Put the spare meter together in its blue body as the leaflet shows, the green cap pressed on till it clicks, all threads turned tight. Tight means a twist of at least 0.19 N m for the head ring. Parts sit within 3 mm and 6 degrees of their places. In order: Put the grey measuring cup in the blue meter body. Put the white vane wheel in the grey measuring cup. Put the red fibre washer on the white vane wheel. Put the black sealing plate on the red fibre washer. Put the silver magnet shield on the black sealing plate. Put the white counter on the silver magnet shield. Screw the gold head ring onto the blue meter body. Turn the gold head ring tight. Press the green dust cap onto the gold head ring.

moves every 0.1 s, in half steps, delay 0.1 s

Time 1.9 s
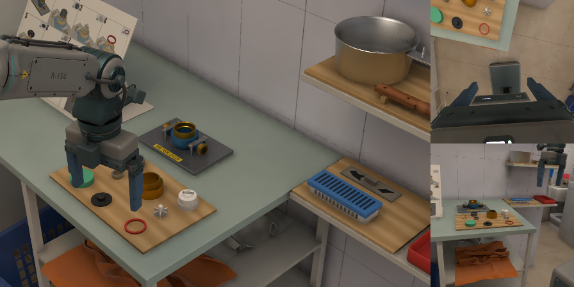C535 R459691484500600500587500451110e422601410

hold
B505500500
B517500500
B534500500
B548500500
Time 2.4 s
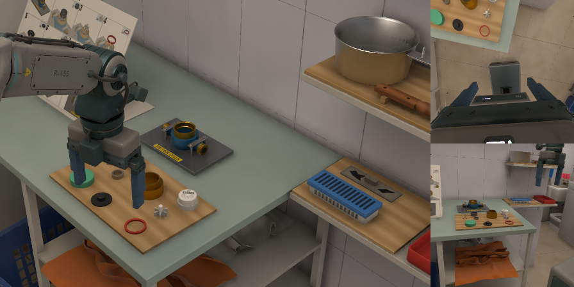C535 R461691488500600501587500451110e424601416

B556500500
B555500500
B547500500
B533500500
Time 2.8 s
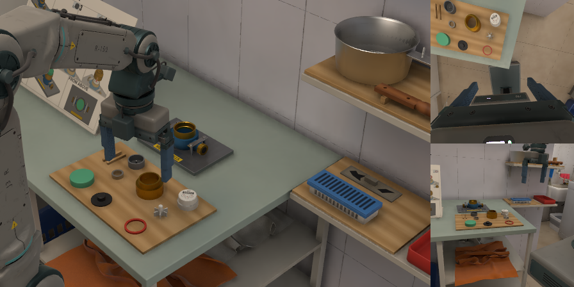C535 R472691508500600500587500451110e435601434

hold
hold
hold
hold
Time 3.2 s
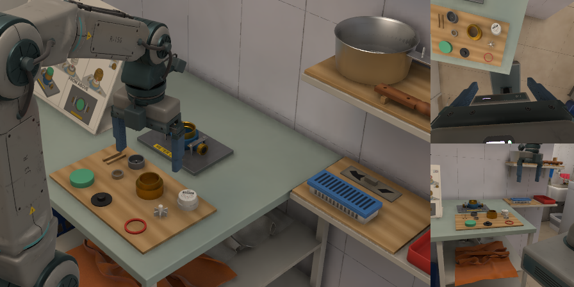C535 R474691510500600501587500451110e437601437

hold
hold
hold
hold
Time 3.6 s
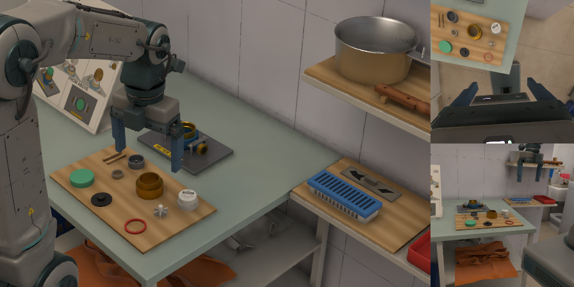C535 R474691510500600500587500451110e437601437

R498500510500502500460
R494500523500504500460
R490500545500504500460
R488500563500504500474
R483502580500506500500
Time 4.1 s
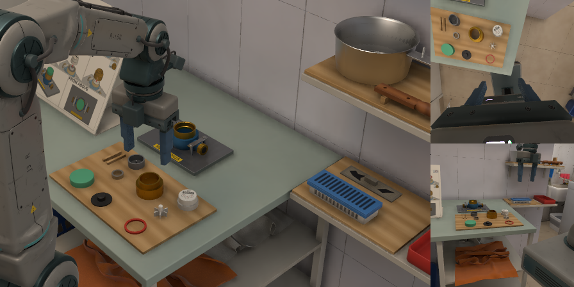C535 R473691516500600500586500449070e439601443

R479502596500508500500
R477502606500508500500
R477500612500508500500
R477500614500508500500
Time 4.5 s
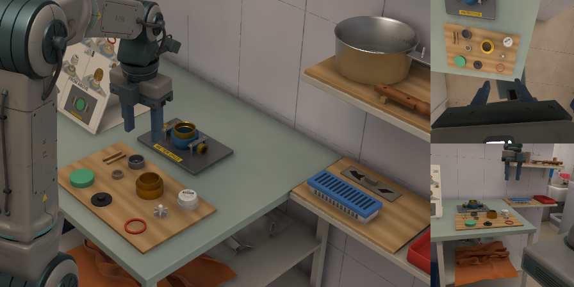C535 R469691535500600500583500444054e444604459

R475502613502508500500
R475506611502508500500
R476514609502508499500
R478536602500508498500
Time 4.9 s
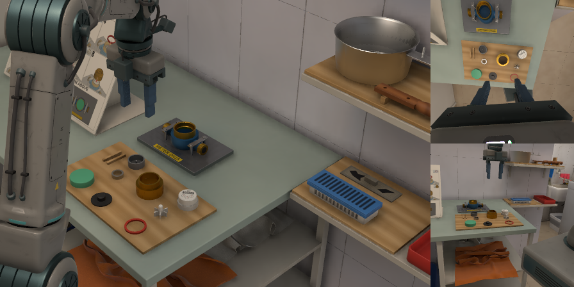C535 R464691558500600500580500440054e448610478

R481562590500508500500
R486586569502508500500
R491600551502508500500
R493608533502508500500
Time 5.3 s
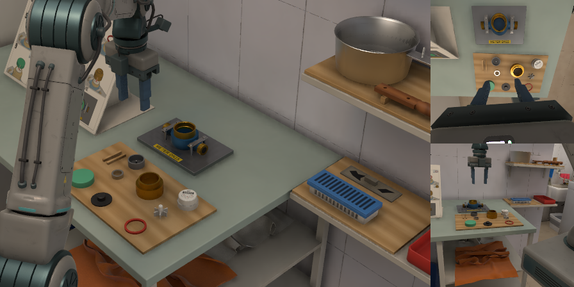C535 R460704575500600499576500435054e449620494

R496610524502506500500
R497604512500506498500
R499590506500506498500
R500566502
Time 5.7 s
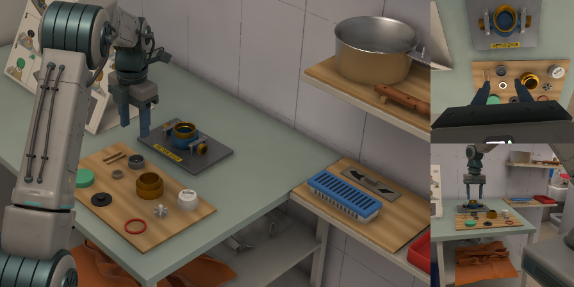C535 R459726579500600499573499432054e449628503

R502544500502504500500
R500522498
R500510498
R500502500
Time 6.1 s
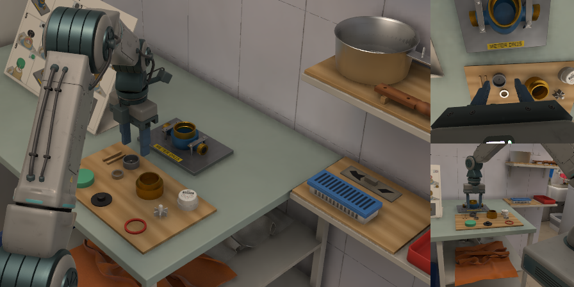C535 R459734579500600500571500430054e450630505

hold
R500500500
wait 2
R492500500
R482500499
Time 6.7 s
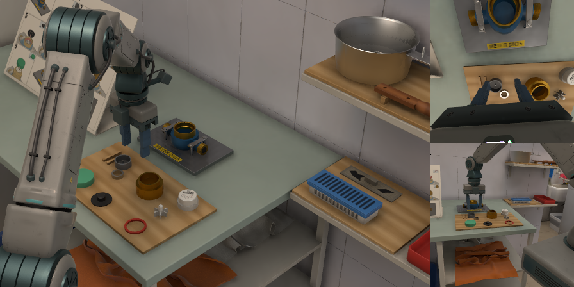C535 R459734579500600500571500430054e450630505

R469500498
R467500500
R471502499
R480504499
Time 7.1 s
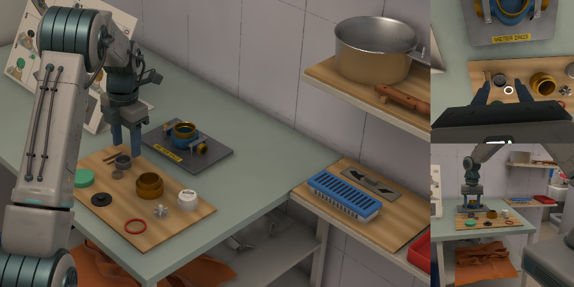C535 R453734579500600500571500430054e447630505

R490510499
R496518499
R500528500
R500532500
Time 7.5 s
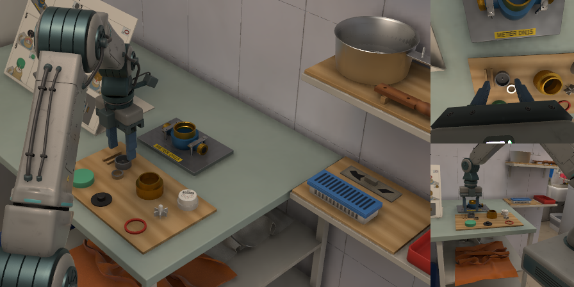C535 R452738579500600500571500430054e446631506

R500528500
R500518500
R500510500
R500506500
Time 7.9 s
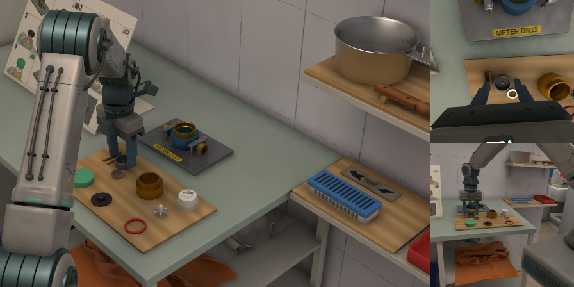C535 R452742579500600500571500430054e446633508

hold
hold
hold
R500500500500500500479
hold
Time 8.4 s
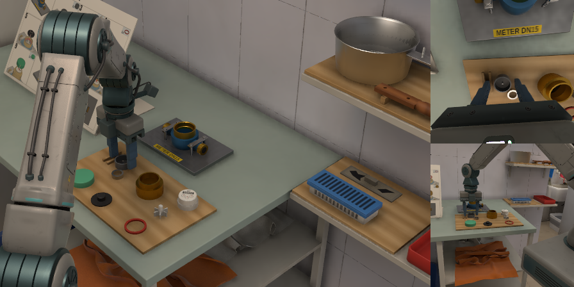C535 R452742579500600500571500430051e447633508

hold
hold
R500500498500500500494
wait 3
R500488500
R500476500
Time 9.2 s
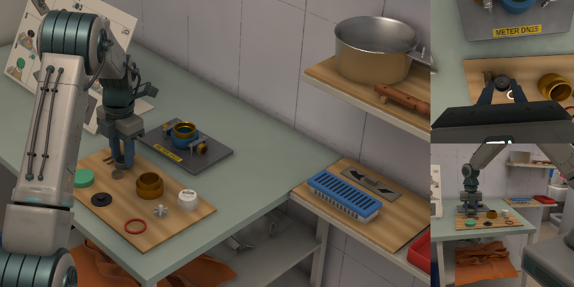C535 R452742579500600500571500430037e447632508

R501454502
R505440505
R523426516
R543426526
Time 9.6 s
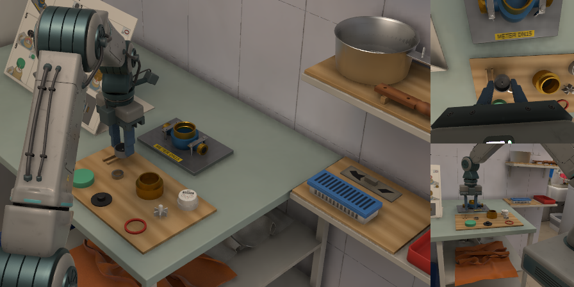C535 R453731580500600500571500430037e447629504

R568442542
R584466552
R594490561
R596502562
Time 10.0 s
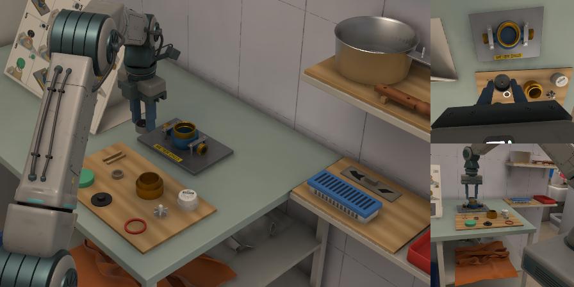C535 R469722590500600500571500430037e454635509

R588508558
R576510549
R553514536
R534516521
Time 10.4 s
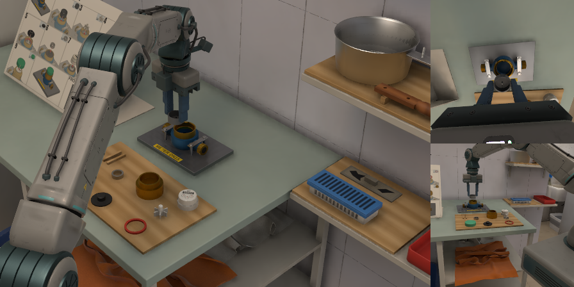C535 R484724600500600500571500430037e461649517

R514512510
R505506503
hold
hold
hold
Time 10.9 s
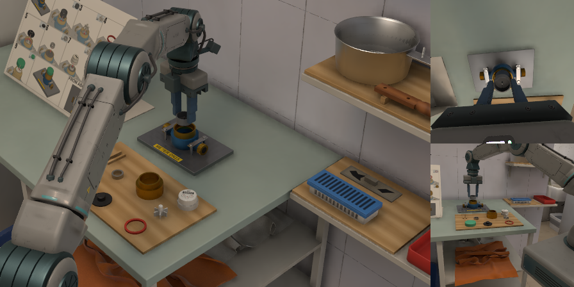C535 R486726601500600500571500430037e462652518

hold
R500500500
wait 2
R500502498
R502504499
R502508499
R502510500
R500512500
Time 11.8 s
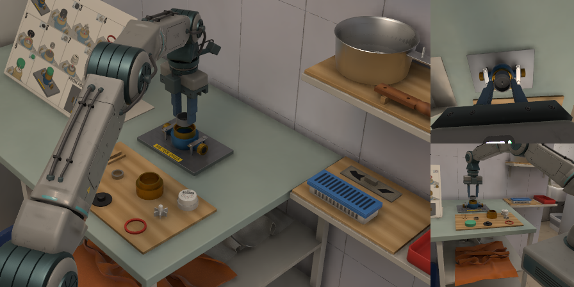C535 R486727601500600500571500430037e463652518

R500512500
R500512498
R500512498
R500512500
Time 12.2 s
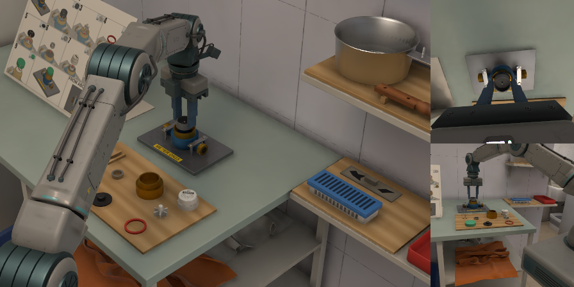C535 R486730601500600500571500430037e463653518

R500512500
R500512500
R500510500
R500508500
